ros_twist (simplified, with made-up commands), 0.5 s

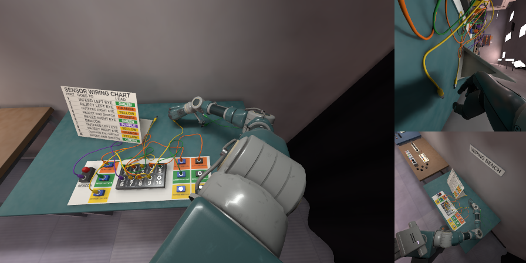R 568 -431 68, 73 -24 -64, 31 95 0, 12, tips 15 28 124, 15 66 126, 6 44 75, -10 40 66, -21 39 59. Base. Head -53 55. Camera 96 -64 706, 35 -45 -82, -80 -61 0

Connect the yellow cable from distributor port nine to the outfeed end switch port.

twist: {linear: {x: -0.001, y: -0.001, z: -0.026}, angular: {x: 0.00, y: -0.02, z: 0.00}}
gripper: {position: 0.012}
thumb: {thumb_x: 0.000, thumb_y: 0.000, thumb_z: 0.000}
index: {index_x: 0.000, index_y: 0.000, index_z: 0.000}
middle: {middle_x: 0.000, middle_y: 0.000, middle_z: 0.000}
ring: {ring_x: 0.000, ring_y: 0.000, ring_z: 0.000}
little: {little_x: 0.000, little_y: 0.000, little_z: 0.000}
cmd_vel: {linear: {x: 0.000, y: 0.000}, angular: {z: 0.000}}
head: {pan: 0.00, tilt: 0.00}
